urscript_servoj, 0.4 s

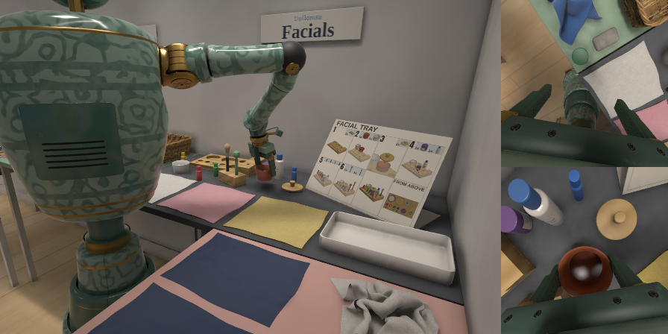R joints 65 108 -108 121 65 -56 119, 201 -557 71, 8 -24 -97, -94 -33 1, 78. L joints 96 25 -94 122 121 -104 130, 343 59 228, 0 0 -100, 0 -100 0, 110. Torso joints 374. Base. Camera -855 -193 448, 91 -26 -31, -27 -96 1
servoj([1.1354, 1.8849, -1.8889, 2.1117, 1.1338, -0.9717, 2.0732]) # right
rq_move(73) # right
servoj([1.6747, 0.4393, -1.6456, 2.1270, 2.1155, -1.8215, 2.2616]) # left
rq_move(0) # left
set_torso([0.374])
set_base([0.000, 0.000, 0.0000])

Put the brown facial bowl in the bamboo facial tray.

servoj([1.1307, 1.9360, -1.6622, 2.1884, 1.3734, -1.1648, 1.9800]) # right
rq_move(84) # right
set_base([0.000, 0.000, 0.0001])
